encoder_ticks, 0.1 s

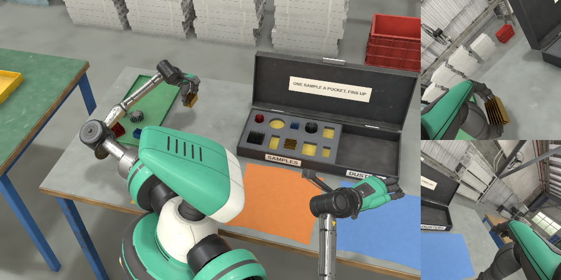R joints 20 111 42 125 87 -68 53, 499 -250 315, 43 0 -90, 90 0 43, 96, tips 15 -12 123, 21 106 124, 4 106 125, -13 107 122, -28 104 102. L joints 116 114 -73 114 76 -83 32, 396 573 131, -1 1 -100, -83 -57 0, 53, tips 16 -12 125, 23 -80 125, 6 -80 125, -10 -42 56, -22 -42 51. Torso joints 117. Base. Camera -150 -657 1253, 32 62 -71, 86 -50 -6
2277,3310,2523,3473,3040,1275,2646,96,15,-12,123,21,106,124,4,106,125,-13,107,122,-28,104,102,3368,3346,1215,3344,2916,1106,2411,53,16,-12,125,23,-80,125,6,-80,125,-10,-42,56,-22,-42,51,117,0,0,2048

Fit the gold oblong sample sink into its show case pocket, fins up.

2276,3310,2523,3473,3039,1276,2646,96,15,-12,123,21,106,124,4,106,125,-13,107,122,-28,104,102,3346,3284,1229,3375,2892,1081,2514,38,16,-32,122,22,-70,124,6,-69,123,-10,-42,57,-21,-42,51,117,0,0,2048
